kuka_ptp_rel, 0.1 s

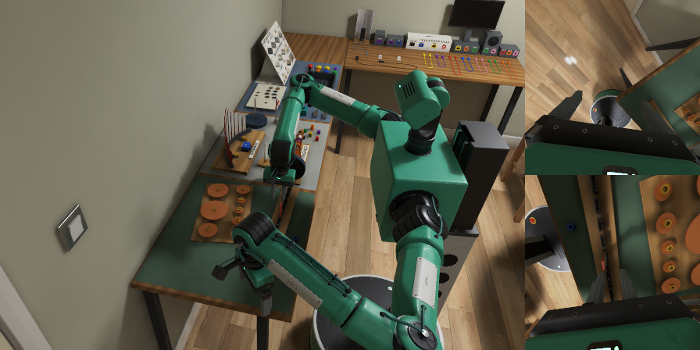R joints 100 34 -102 119 -87 81 0, 474 -95 117, 1 -1 -100, 99 -10 1, 27. L joints 120 74 -101 106 103 -105 66, 499 457 284, 0 0 -100, 55 -84 0, 110. Torso joints 574. Base. Camera 424 1045 1116, 8 -78 -62, -99 -10 1

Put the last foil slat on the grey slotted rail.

R: PTP_REL {A1 0.44, A2 -0.72, A3 -0.40, A4 0.35, A5 0.33, A6 -0.57, A7 1.62}
